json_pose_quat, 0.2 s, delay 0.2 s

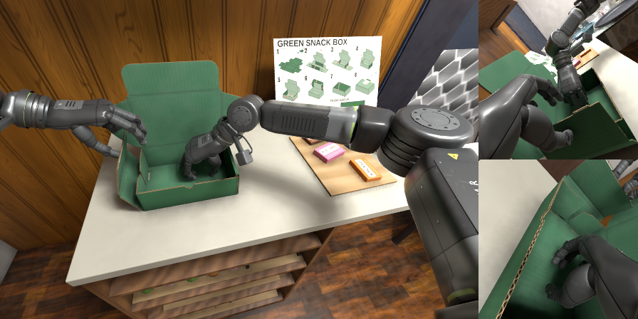R 558 -36 18, 15 1 -99, 9 100 2, 32, tips 15 24 124, 24 70 125, 6 71 125, -10 40 66, -21 39 59. L 556 115 144, 5 -45 -89, -9 89 -45, 50, tips 15 -15 124, 24 -80 126, 6 -79 125, -10 -40 66, -22 -40 59. Base. Head -14 34. Camera 161 -22 446, 69 -20 -69, -24 -97 4
{"right": {"position": [0.558, -0.036, 0.018], "rotation": [0.074, 0.048, 0.996, 0.007], "gripper": 0.032, "thumb": [0.015, 0.024, 0.124], "index": [0.024, 0.070, 0.125], "middle": [0.006, 0.071, 0.125], "ring": [-0.010, 0.040, 0.066], "little": [-0.021, 0.039, 0.059]}, "left": {"position": [0.556, 0.115, 0.144], "rotation": [0.013, -0.047, 0.971, -0.233], "gripper": 0.050, "thumb": [0.015, -0.015, 0.124], "index": [0.024, -0.080, 0.126], "middle": [0.006, -0.079, 0.125], "ring": [-0.010, -0.040, 0.066], "little": [-0.022, -0.040, 0.059]}, "base": [0.000, 0.000, 0.000], "head": [-0.249, 0.601]}

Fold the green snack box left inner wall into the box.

{"right": {"position": [0.557, -0.038, 0.004], "rotation": [0.072, 0.047, 0.996, -0.002], "gripper": 0.045, "thumb": [0.015, 0.018, 0.125], "index": [0.025, 0.083, 0.127], "little": [-0.021, 0.039, 0.060]}, "left": {"position": [0.549, 0.212, 0.128], "rotation": [0.010, -0.047, 0.975, -0.218], "gripper": 0.051, "thumb": [0.015, -0.014, 0.124], "index": [0.024, -0.080, 0.125], "middle": [0.006, -0.079, 0.126], "little": [-0.021, -0.040, 0.059]}}
